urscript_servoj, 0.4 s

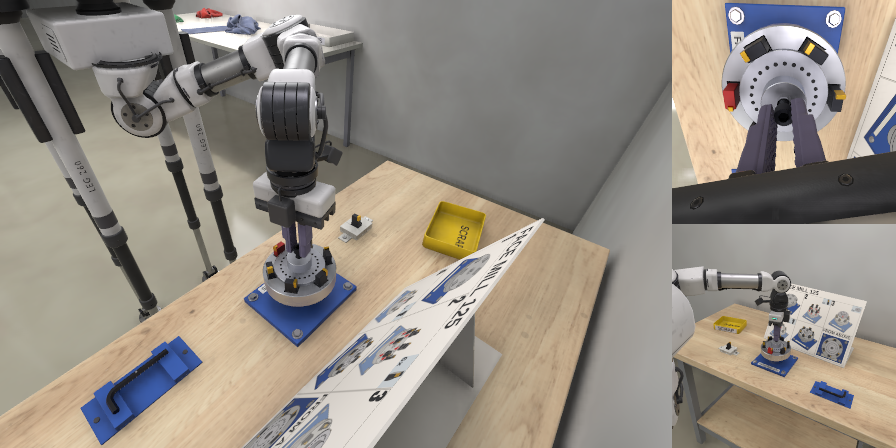R joints -52 111 89 98 69 88 -155, 748 4 951, 0 0 -100, 95 31 0, 15. Torso joints 559. Base. Camera 1058 -245 1329, -52 57 -64, 72 69 2
servoj([-0.9057, 1.9454, 1.5459, 1.7148, 1.2006, 1.5390, -2.6977])
rq_move(221)
set_torso([0.559])
set_base([0.000, 0.000, 0.0000])

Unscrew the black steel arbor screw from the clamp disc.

servoj([-0.9071, 1.9455, 1.5457, 1.7155, 1.2007, 1.5390, -2.6967])
rq_move(128)
set_base([0.000, 0.000, -0.0001])
